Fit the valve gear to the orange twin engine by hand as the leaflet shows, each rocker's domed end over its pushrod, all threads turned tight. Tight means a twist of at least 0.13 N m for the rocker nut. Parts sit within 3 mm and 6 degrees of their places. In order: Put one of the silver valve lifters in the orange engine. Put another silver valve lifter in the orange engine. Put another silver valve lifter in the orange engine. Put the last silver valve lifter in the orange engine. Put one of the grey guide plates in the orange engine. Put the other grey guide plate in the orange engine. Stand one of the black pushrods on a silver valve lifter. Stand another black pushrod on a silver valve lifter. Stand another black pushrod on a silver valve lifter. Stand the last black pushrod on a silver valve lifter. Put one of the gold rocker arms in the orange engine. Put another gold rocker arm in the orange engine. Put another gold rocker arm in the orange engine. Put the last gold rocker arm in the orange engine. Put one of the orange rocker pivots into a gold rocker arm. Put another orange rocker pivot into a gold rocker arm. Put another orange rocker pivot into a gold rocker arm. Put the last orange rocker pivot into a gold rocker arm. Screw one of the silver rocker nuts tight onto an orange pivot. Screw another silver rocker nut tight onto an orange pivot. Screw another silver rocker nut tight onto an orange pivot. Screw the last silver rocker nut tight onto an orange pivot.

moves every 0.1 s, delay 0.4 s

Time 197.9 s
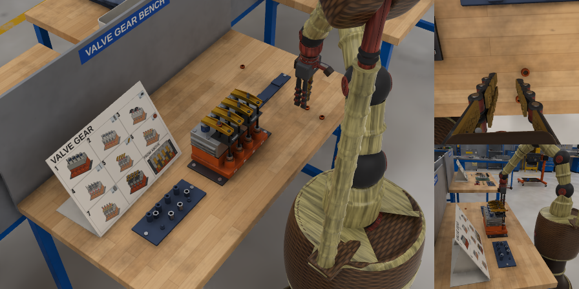C547 R567843632499600499557501582033e578697561

hold
hold
R500499499
hold
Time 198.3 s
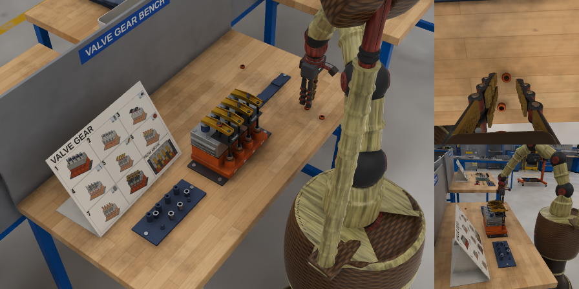C547 R573851641499600499557501582033e581704569

hold
hold
R499498498
R499497497
hold
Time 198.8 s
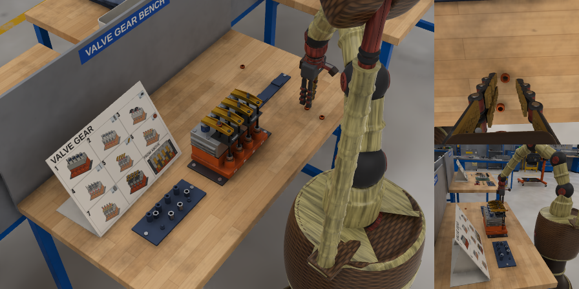C547 R573851641500600500557500582033e581704570

hold
hold
R499503499
R499508499
R499513499
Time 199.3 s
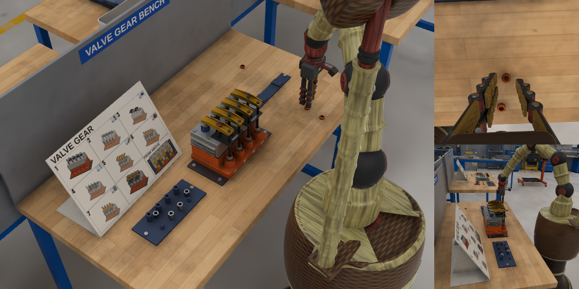C547 R573851641500600500557500582033e581704569

R499514499
R499512498
R500508499
R500503499
hold
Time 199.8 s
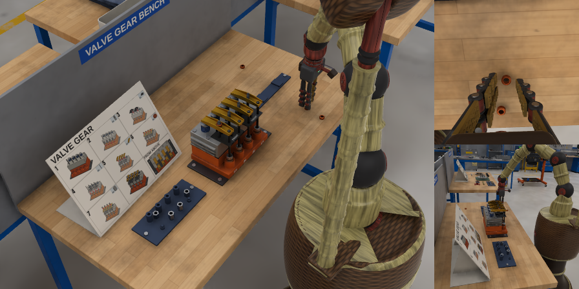C547 R573853641500600500557500582033e580706571

hold
R500498499
hold
R500498499500500500478
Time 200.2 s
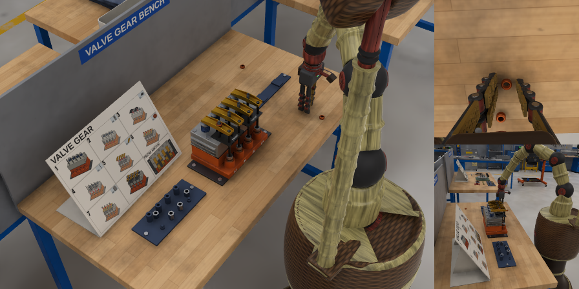C547 R573858641500600500557500582033e580708573

R500498499
hold
hold
hold
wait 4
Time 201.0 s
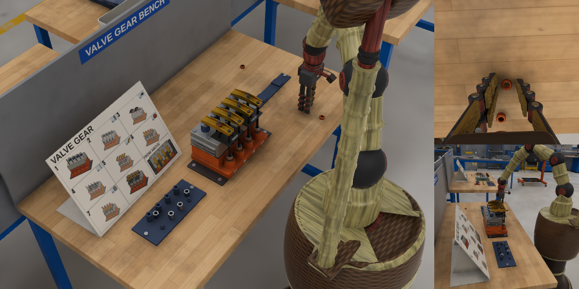C547 R573858641500600500557500582030e580708573

R500498499500500500493
R500497499
R500495499
R498490496
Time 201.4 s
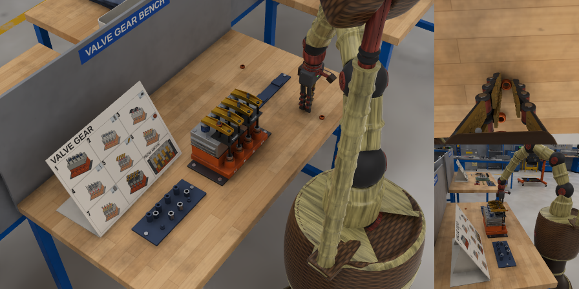C547 R573858641500600500557500582018e580708573

R494482492
R488472486
R482464479
R477460473
R474458470
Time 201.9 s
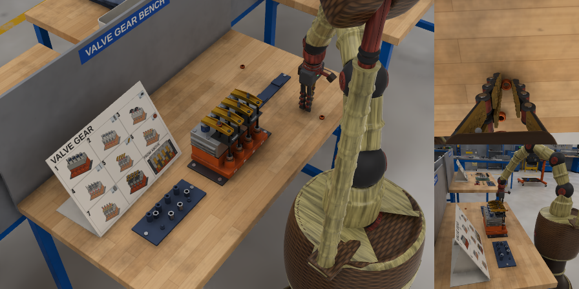C547 R572857641500600500557500582017e580708572

R472458469
R472458469
R472458469
R471458469
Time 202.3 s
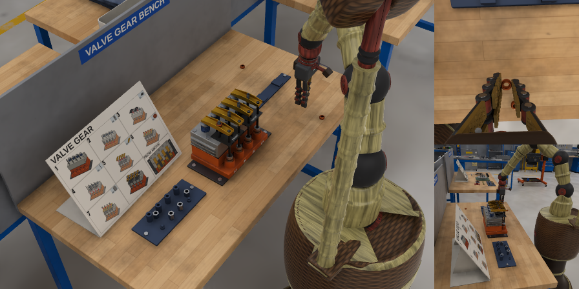C547 R566845633500600501557500582017e577698562

R469460468
R467462467498500500500
R464465469
R461467470
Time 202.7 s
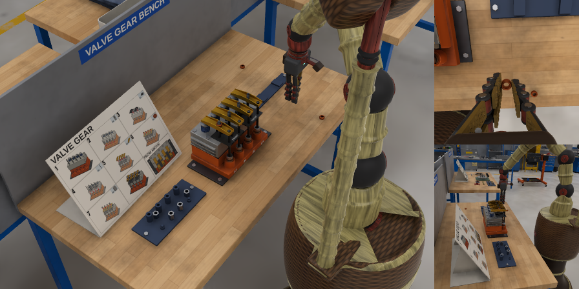C547 R555828621500600501557499582017e575687546

R458471471
R455475472
R452481475
R451488478
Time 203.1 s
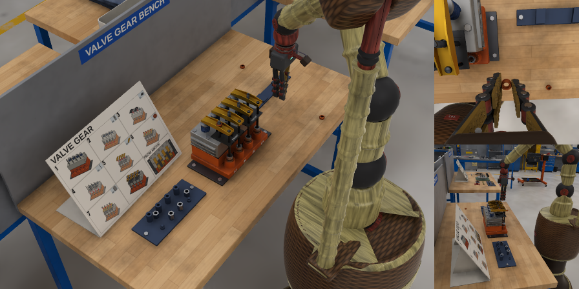C547 R544815610501600500557500582017e573679531

R455494482
R463498487
R475500492
R487500496
